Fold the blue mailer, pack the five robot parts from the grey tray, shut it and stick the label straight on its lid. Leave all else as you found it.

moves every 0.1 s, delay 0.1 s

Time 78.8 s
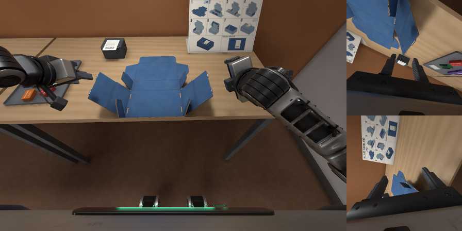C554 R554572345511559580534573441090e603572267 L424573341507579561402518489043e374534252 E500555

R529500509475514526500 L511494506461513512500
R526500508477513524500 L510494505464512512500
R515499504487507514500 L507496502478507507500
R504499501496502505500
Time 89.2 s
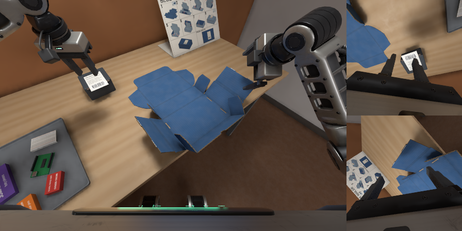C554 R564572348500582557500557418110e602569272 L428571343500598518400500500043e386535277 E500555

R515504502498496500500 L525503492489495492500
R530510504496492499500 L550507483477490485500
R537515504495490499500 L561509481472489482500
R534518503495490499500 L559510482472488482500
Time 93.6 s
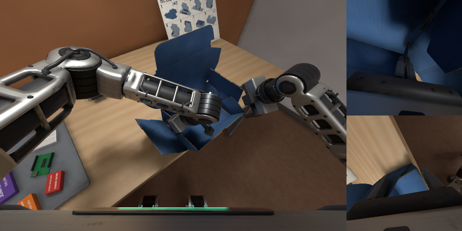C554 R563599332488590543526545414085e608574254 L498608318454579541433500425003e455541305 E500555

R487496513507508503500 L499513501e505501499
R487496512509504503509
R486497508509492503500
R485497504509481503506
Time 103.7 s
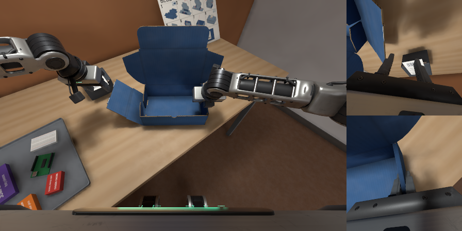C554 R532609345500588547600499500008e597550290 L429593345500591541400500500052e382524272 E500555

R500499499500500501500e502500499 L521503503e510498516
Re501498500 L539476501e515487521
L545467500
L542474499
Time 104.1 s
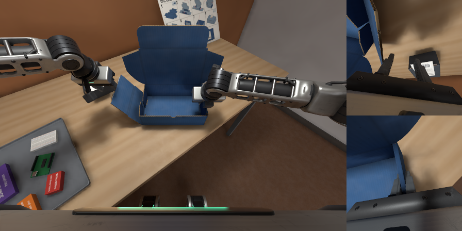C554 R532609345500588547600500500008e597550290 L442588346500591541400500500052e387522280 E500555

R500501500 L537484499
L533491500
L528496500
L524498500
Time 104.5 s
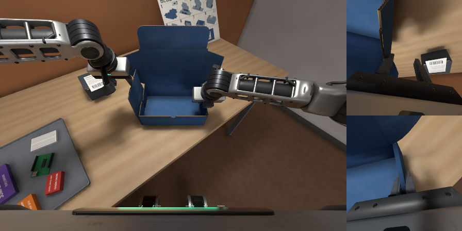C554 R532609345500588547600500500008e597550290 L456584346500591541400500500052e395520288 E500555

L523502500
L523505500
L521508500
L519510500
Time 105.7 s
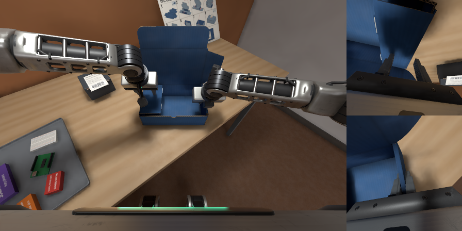C554 R532609345501588547600499500008e597550290 L474598346500591541400500500052e409526298 E500555

L498522502503500500500
L495522505506500500496
L492521507505500501500
L490518507502500501486
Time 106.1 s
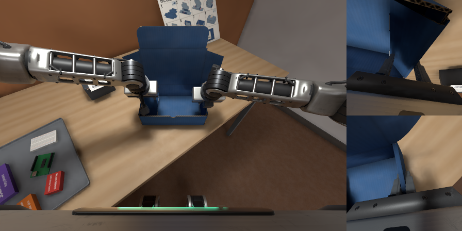C554 R532609345501588547600499500008e597550290 L472607348500589546400500500048e410531298 E500555

L493511505
L494504502
L496500500
L497498500500499500488
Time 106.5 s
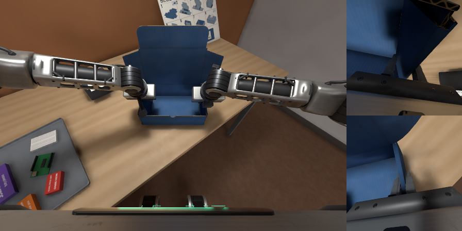C554 R532609345501588547600500500008e597550290 L470610349500588547400500501036e409533297 E500555

L498497501
L497497501500500501475
hold
hold
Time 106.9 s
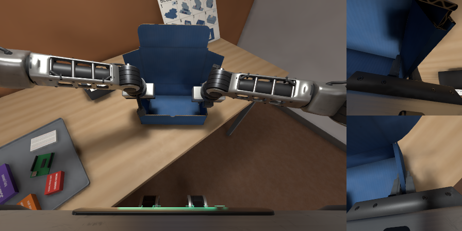C554 R532609345500588547600501500008e597550290 L470609349501589546400501500015e408532297 E500555

hold
L501499500501500500500
hold
hold
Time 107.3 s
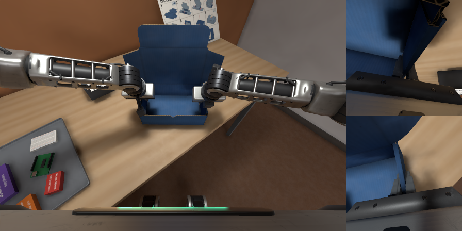C554 R532609345500588548600500500008e597550290 L469609349500588547400500500009e408532297 E500555

hold
hold
L501499501
hold
hold
L501499500
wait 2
R499503501499500500507 L501503500500500500507
R499507502 L501508500
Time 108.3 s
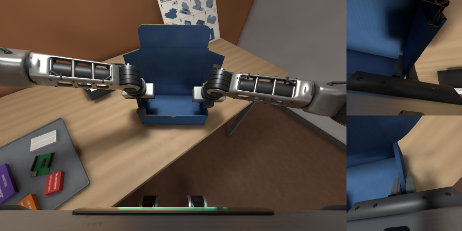C554 R532609346500588548600500500008e597550290 L469609349500588547400499500009e408532297 E500555

R499511500 L501512499
R500516498 L501515498
R500521497 L501520496
R499523497 L501523495
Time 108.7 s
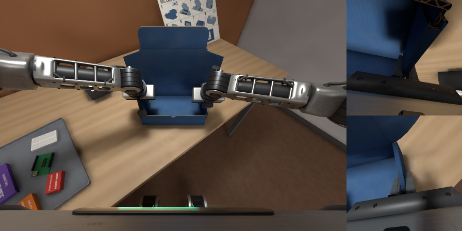C554 R532612346501588548600500499009e596551291 L469612350500588547400499500010e409535298 E500555

R499526496 L501523495
R499527496 L501526494
R499526496501499500507 L501525495
hold
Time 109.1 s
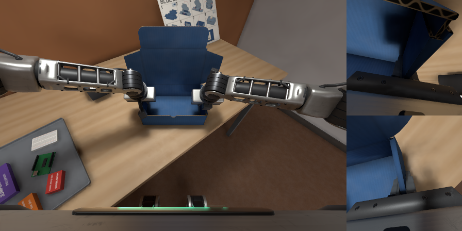C554 R532614346501589545600500499010e595552292 L470614350500590545400500500010e410535299 E500555

L501523496504500500500
hold
hold
hold
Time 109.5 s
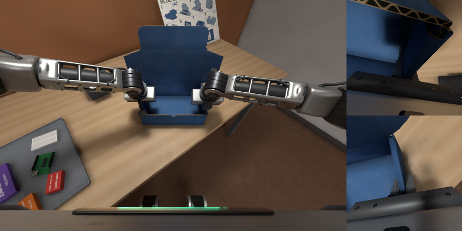C554 R532614346500590543600500499010e595552292 L470614349500590544400500500010e410535299 E500555

hold
R500523498505499500518 L501523496504500500518
hold
hold
L499521497
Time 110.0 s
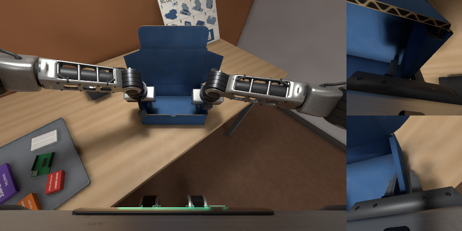C554 R532614346499591541600501500028e596551291 L470614349502591542400502501028e409535299 E500555

R502514498 L499513495
R502500495 L498500491
R502481492 L498481487e491490496
R502459491 L498458485e488476495
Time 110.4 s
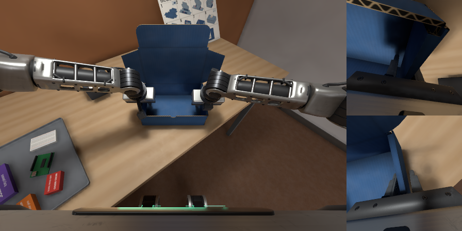C555 R532611342499591542600500500028e597550290 L470610344501590543400501500028e407533296 E500555

R502445489502507503503 L498443483e485469493
R502446485493518509500 L498442480
R506448485486527514505 L488452475500498500505
R512449489482533518500 L472467467496493499500
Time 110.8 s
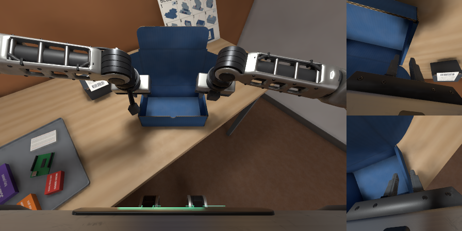C554 R533588336498593536597511477036e601542290 L468587336500588547400501499033e400521292 E500555

R518451495481535519504 L459483462493490497509
R522452503480536519500 L452494461491488497500
R523454512479536520500 L449500462491488497509
R523457520480535520500 L448503463491488497500
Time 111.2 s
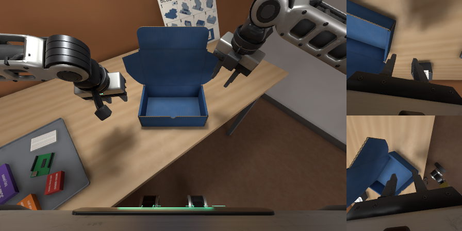C554 R542567337482598512566521428040e605536288 L449582320497593537402504483051e383520274 E500555

R519465530481535520500e497487505 L446504466490487496508
R513476542481535519500 L445505470490487496500
R507488546482532517500 L445505470491488497507
R502498541485526515500 L445504466491488497500
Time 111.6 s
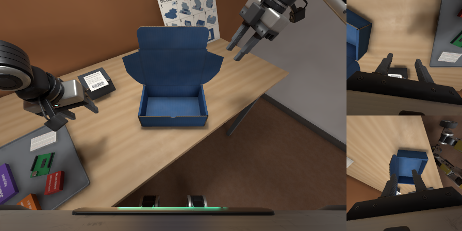C554 R548555353458591500517508402040e600532293 L426583306497597524407506464066e372524247 E500555

R499503528491518510500 L447503462491488496500
R499503513496508504500 L450504459491488496500
R500502503500502500500 L450505460491487497500e507513440
L449505463491487497500e511514451
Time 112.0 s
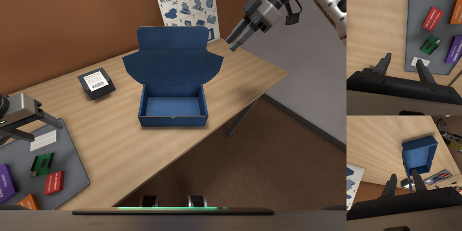C554 R548556361450586499500499400040e596532296 L403585290500599512415506447066e372529218 E500555

L448506466491488497500e512511460
R500501501500500500500 L448509467491488497500
L449514468492488497500
L451521469492488497500
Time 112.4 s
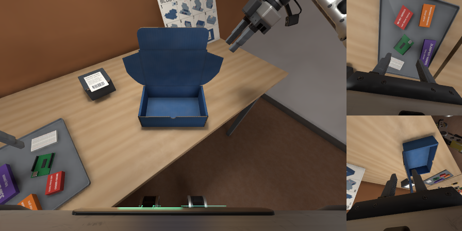C554 R548557361450587500500500400040e596532296 L381589275504600500427503432066e377533203 E500555

L461527475494491498500e504501492
L475530485e502502496
R500501500 L487524493499499501500e500502501
hold
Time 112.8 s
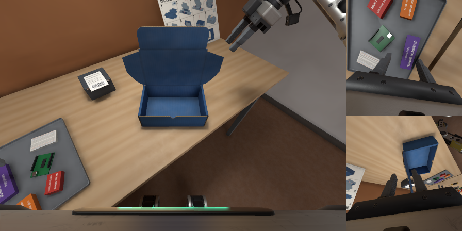C554 R548556361450587500500500400040e596532296 L369600267507600494433500426066e378533201 E500555

hold
hold
hold
L504516491500499500490
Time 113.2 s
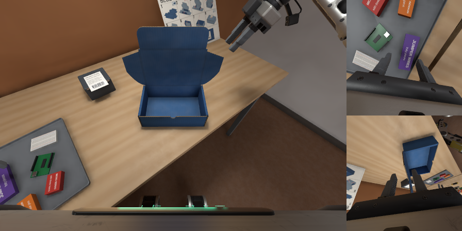C554 R548556361450587500500500400040e596532296 L369600268506600494433500426066e378533201 E500555

L507530483
L505532485e504503493
L502525494
L501518499
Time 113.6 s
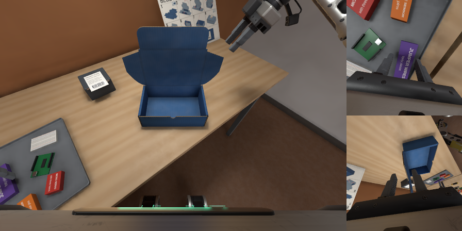C554 R548556361450587500500500400040e596532296 L371612262506600494433500426056e379533199 E500555

L500511500
L500505500
hold
hold
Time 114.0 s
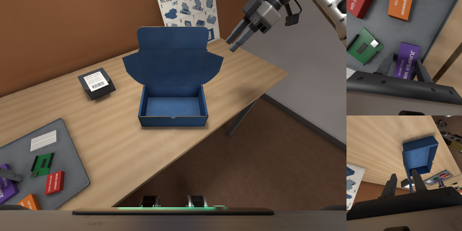C554 R548556361450587500500500400040e596532296 L371615262506600494433500426056e379533200 E500555

L500500500500500500460
L500500500500500500460
L500500500500500500460
L500500500500500500490
L500500500500500500490
L500500500500500500490
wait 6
L499501500
hold
hold
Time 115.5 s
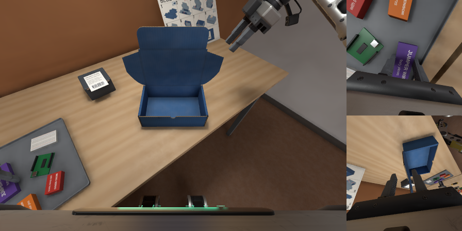C554 R548556361450587500500500400040e596532296 L371615262506600494433500426043e379533200 E500555

hold
L501489500
L503475502e504501492
L512460508
L523451515500498500500
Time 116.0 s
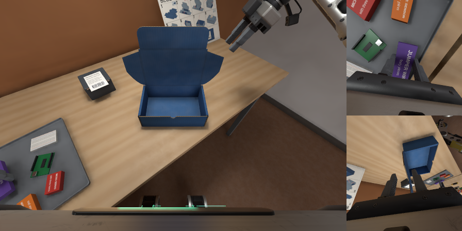C554 R548556361450587500500500400040e596532296 L373605264506600495433500426043e380533198 E500555

L535455522500485500500
L544464528500472499500e491503519
L550474532500463499500
L552482534500460500500
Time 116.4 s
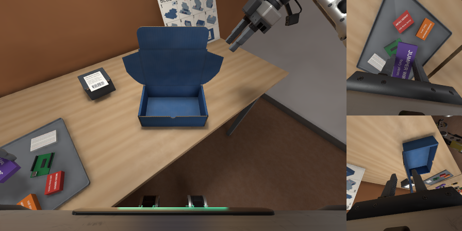C554 R548556361450587500500500400040e596532296 L391589275508600497463500407044e376533205 E500555

L553489534500459499500
L553493534500460499500
L553496535500459499500
L553496536500458499500
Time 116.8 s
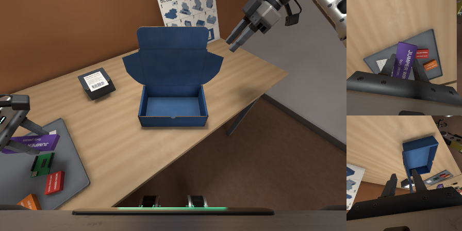C554 R548556361450587500500500400040e596532296 L413586290508600502522500402044e371528228 E500555

L554496536500458499500
L554496537501458500500e512482574
L553497538501458500500e522480575
L552497539501458499500e530484571
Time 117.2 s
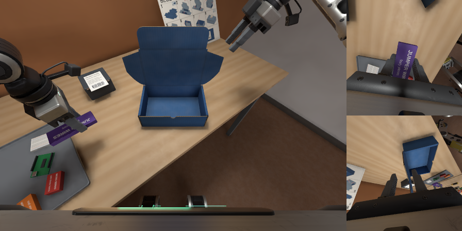C554 R548556361450587500500500400040e596532296 L436584305505600506575501433044e376520259 E500555

L552497539500458499500e536488566
L552498539500459499500e543490561
L552499540501464500500e549492555
L551499541501471500500e551495547
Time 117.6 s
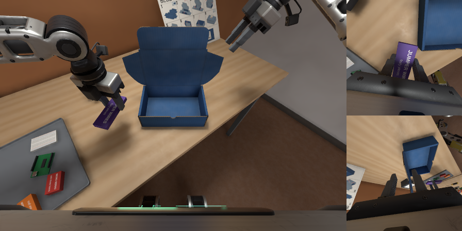C554 R548557361450587500500500400040e596532295 L458583322500600508599501485044e394516286 E500555

L551501541501483499500e553500540
L551504540501493499500e553503533
L549512539
L544523537
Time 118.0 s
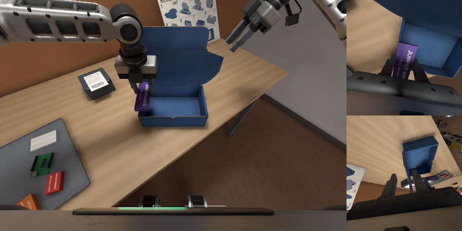C554 R548556361450587500500500400040e596532296 L480585338499600508600501501043e417517301 E500555

L528541526
L511555513
L501553505e509528502
L498542503e507520501
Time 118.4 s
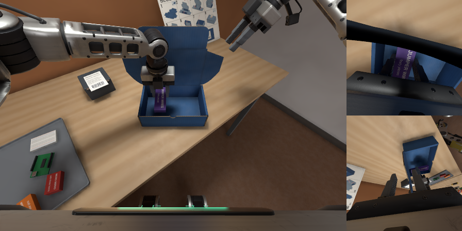C554 R548556361450587500500500400040e596532296 L488605345500600508600500501043e429528305 E500555

L498529502
L499521501
L499513500
L499508500500500500514
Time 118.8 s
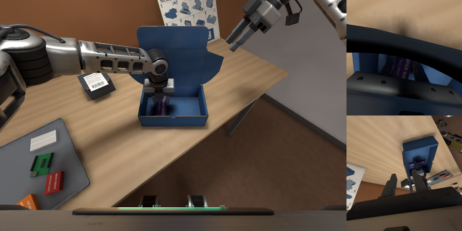C554 R548556361450587500500500400040e596532296 L487614345500600509600500501043e430533305 E500555

hold
hold
L500500500
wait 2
L500486500
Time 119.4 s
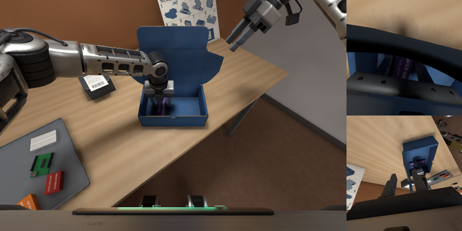C554 R548556361450587500500500400040e596532296 L487615345500600509600500501057e430534305 E500555

L500469500
L500452500
Re500499500 L498444498e490468498
L488445492e480467494
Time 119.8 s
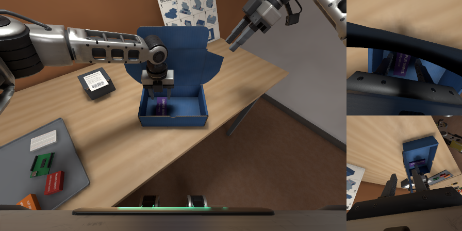C554 R548556361450587500500500400040e596532296 L487597345500600509600500501057e427524305 E500555

L474454485500499500510e470471489
L458471479499496500500
L448485476499493500514
L443495473499492500500
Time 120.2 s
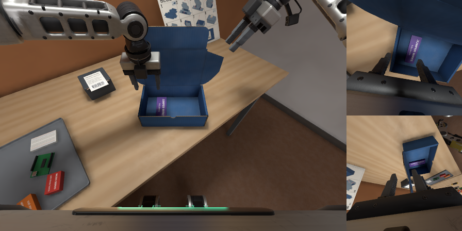C554 R548556361450587500500500400040e596532296 L471583337500600509600500506081e409516297 E500555

L441500473499492500513
L441503473499492501500e452501460
L441504474500492501513e455502455
L441504475500492501500e460504452
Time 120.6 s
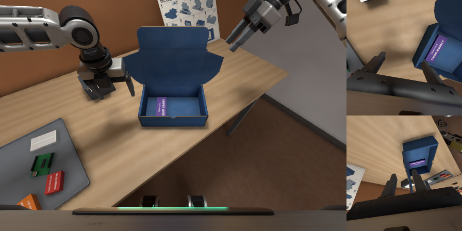C554 R548556361450587500500500400040e596532296 L446583326499600509598500518107e388516280 E500555

L441504475499492500500
L441503476499492500500
L440503476499492501500
L441504477500492501500
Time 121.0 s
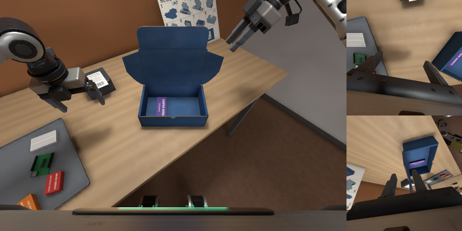C554 R548556361450587500500500400040e596532296 L421584315498600509596500529107e375521257 E500555

L441504478500492500500
L441506478499492500500
L442510478499492501500
L444519479500492501500
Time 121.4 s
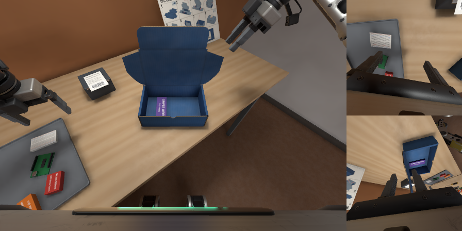C554 R548556361450587500500500400040e596532296 L396587306497600508592500540107e371526235 E500555

L449526481500492501500
L465530487
L482529494500498500500
L493518498
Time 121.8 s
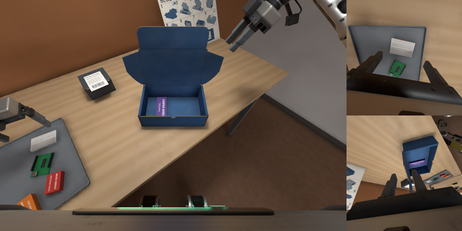C554 R548556361450587500500500400040e596532296 L380599300496600508588500547107e371528226 E500555

hold
hold
L501500500
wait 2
L499515502
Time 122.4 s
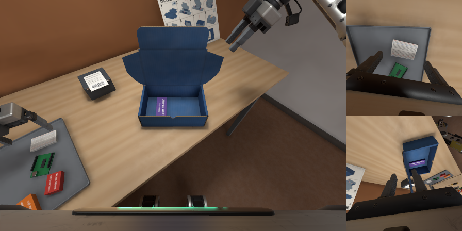C554 R548556361450587500500500400040e596532296 L380601300496600508588500547107e371528226 E500555

L498530504500499500500
L497532503
L498525502500499500500
L499517502
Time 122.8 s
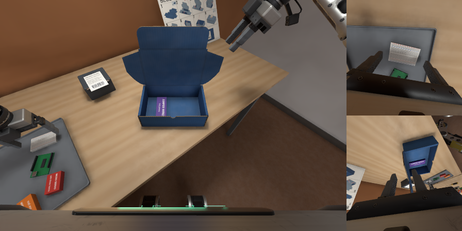C554 R548556361450587500500500400040e596532295 L379611301496600507588500548107e371527232 E500555

L499510502
L499505500
hold
L500500500
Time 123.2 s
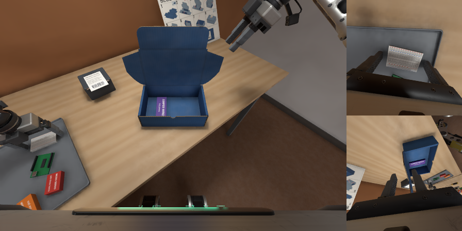C554 R548556361450587500500500400040e596532296 L378616301496600507588500548107e371527234 E500555

L500500501500500500460
L500500501500500500460
L500500500500500500460
L500500500500500500490
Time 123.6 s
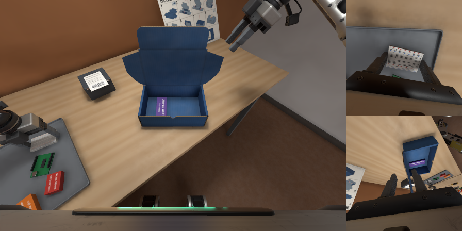C554 R548556361450587500500500400040e596532296 L378616301496600508588500548082e371527234 E500555

L500500500500500500490
L500500500500500500490
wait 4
L501488500
L504474501
L512458504
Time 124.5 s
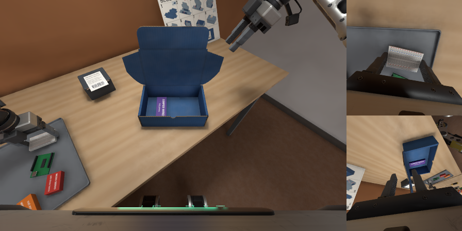C554 R548556361450587500500500400040e596532296 L379610302496600508588500548082e371527232 E500555

L522449508
L535452512500503500500
L546462516500506500500
L554474519499508500500
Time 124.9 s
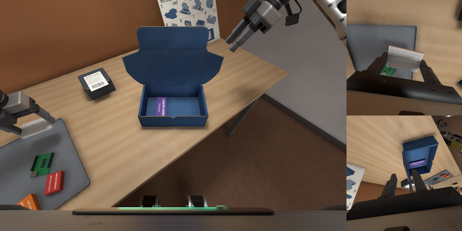C554 R548556361450587500500500400040e596532296 L393591306496600508589500545082e371526235 E500555

L558483521499509500500
L560490521500509500500e509492549
L561493520500509500500e513489551
L561495520500509499500
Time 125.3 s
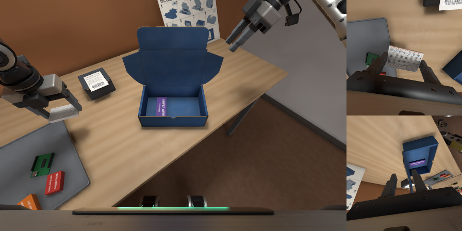C554 R548557361450587500500500400040e596532296 L418586315496600508595501532082e374523256 E500555

R500500500 L561495520500509499500
L561496518500509499500
L561497518501509500500e534492550
L562498517501509500500
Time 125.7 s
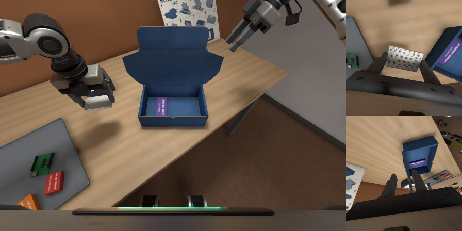C554 R548556361450587500500500400040e596532296 L445584323498600508598501520082e387520279 E500555

L562497517500509499500
L562497517500509499500
L562498517500509499500
L562500516501508500500e553498531
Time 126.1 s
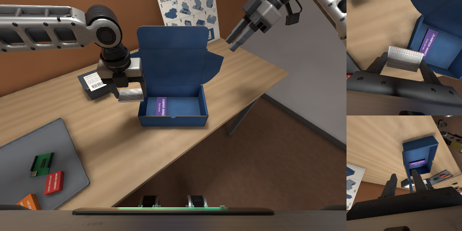C554 R548556361450587500500500400040e596532296 L471583331499600508600500506082e407519296 E500555

L562500516501506500500e556497526
L562502516
L561506516
L559514516
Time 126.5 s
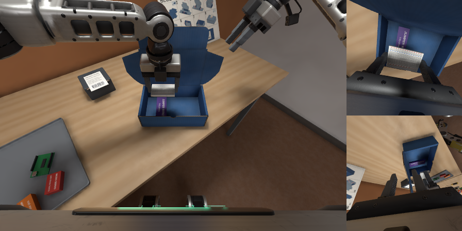C554 R548556361450587500500500400040e596532296 L498584337499600508600501501082e432520306 E500555

L552524515
L533541511e539524501
L512554507e521528499
L501551504e509527498
